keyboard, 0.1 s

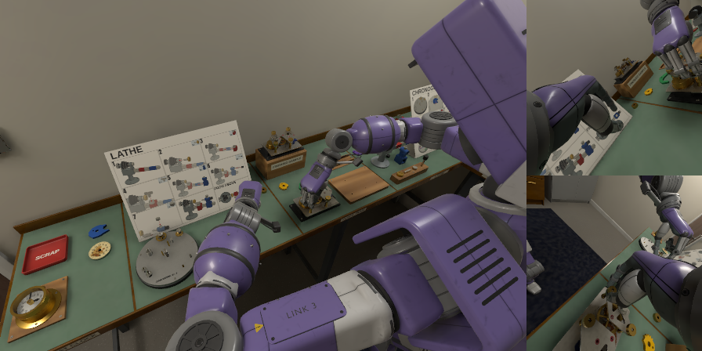R 167 637 576, 1 100 0, -74 1 -67, 9, tips 15 35 124, 24 59 125, 6 58 125, -10 41 58. L -27 591 537, -2 89 45, -9 44 -89, 11, tips 15 -28 124, 16 -66 125, 7 -44 74, -10 -40 66. Base. Camera 713, 0 67 74, 100 0 0

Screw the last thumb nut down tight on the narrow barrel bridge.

R> d1 f1 e8 x9
